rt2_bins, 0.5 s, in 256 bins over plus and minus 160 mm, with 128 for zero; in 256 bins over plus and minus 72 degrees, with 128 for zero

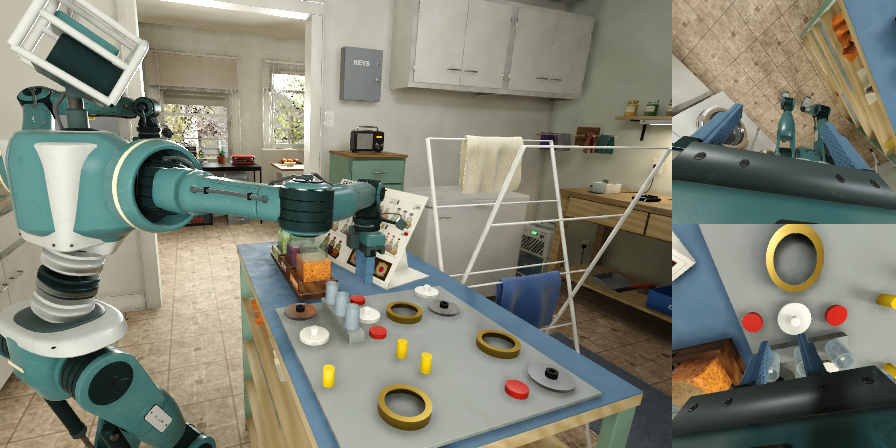R 373 -515 109, 0 0 -100, -65 -76 0, 38. L 352 221 288, 0 0 -100, 0 -100 0, 110. Base. Camera -434 -868 469, 85 46 -25, 48 -88 3

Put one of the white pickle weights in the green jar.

0 121 114 100 128 128 128 166 128 128 128 128 128 128 0 128 128 128
